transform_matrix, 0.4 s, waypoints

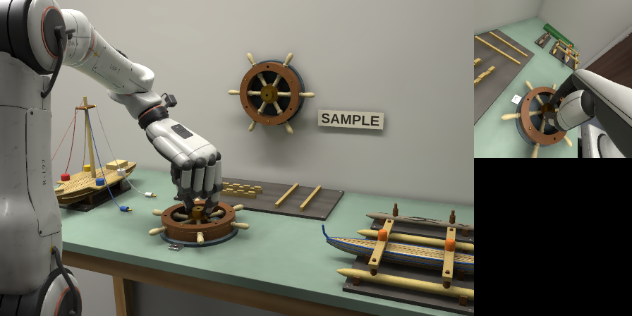R 528 -11 57, 2 0 -100, -11 -99 0, 10, tips 23 46 177, 22 89 178, 9 64 89, -15 60 80, -31 59 73. Base. Camera -350 -477 436, 89 38 -27, 38 -92 -3
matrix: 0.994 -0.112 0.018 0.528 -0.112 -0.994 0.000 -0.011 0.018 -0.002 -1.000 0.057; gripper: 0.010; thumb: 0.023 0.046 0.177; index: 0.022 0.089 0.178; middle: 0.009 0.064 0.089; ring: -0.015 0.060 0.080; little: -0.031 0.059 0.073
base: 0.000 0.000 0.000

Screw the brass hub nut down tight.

matrix: 0.625 -0.780 0.004 0.528 -0.780 -0.625 0.000 -0.010 0.003 -0.003 -1.000 0.057; gripper: 0.000; thumb: 0.022 0.058 0.174; index: 0.024 0.075 0.174; ring: -0.015 0.061 0.079; little: -0.030 0.059 0.073
